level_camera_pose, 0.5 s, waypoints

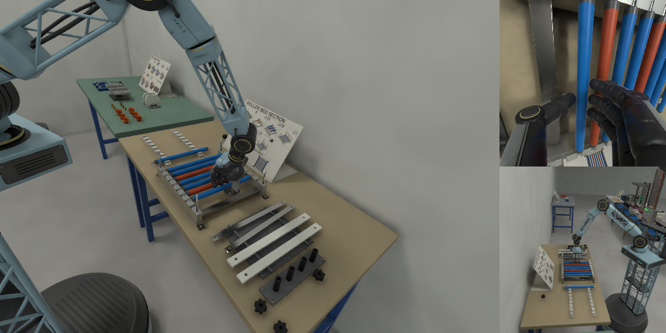R -43 602 789, -22 94 27, -59 -35 73, 21, tips 0 -25 175, 30 20 178, 0 20 178, -30 20 178. Base. Camera 1519, 6 53 84, 99 -10 0
R489650447478594527441465573021t500500500i500500500m500500500r500500500 B500500500

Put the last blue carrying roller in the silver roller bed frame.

R488637449480594526441467573027t500499500i500504500m500504500r500503500
